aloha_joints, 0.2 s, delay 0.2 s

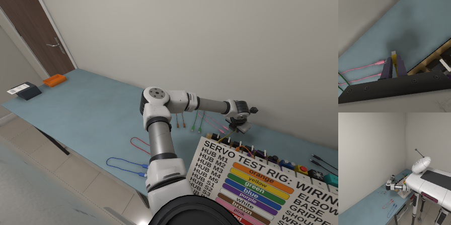R joints -44 95 104 104 105 53 -37, 814 -100 57, 38 -21 -90, -48 -87 0, 13. Torso joints 669. Base. Camera 243 36 643, 63 31 -71, 44 -90 0
[-0.776, 1.655, 1.821, 1.822, 1.825, 0.932, -0.649, 0.12, 0.669, 0.000, 0.000, 0.000]

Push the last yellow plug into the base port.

[-0.646, 1.775, 1.752, 1.552, 1.339, 1.395, -0.580, 0.00, 0.669, 0.000, 0.000, 0.000]
